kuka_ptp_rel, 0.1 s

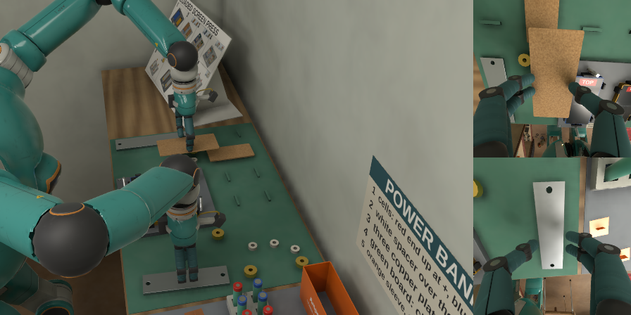R joints 126 88 -104 125 -81 71 -28, 425 -265 873, 1 0 -100, -5 -100 0, 41, tips 0 -30 145, 12 29 147, -12 29 147. L joints 140 61 -113 104 -66 67 -29, 499 142 910, 0 0 -100, 1 -100 0, 51, tips 0 34 145, 12 -34 147, -12 -34 147. Torso joints 396. Base. Camera 331 -1036 1690, 20 79 -58, 97 -24 1

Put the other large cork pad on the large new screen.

R: GRIP(41.3)
L: PTP_REL {A1 0.90, A2 -1.84, A3 0.73, A4 2.71, A5 -0.22, A6 -0.95, A7 4.54}
L: GRIP(36.4)
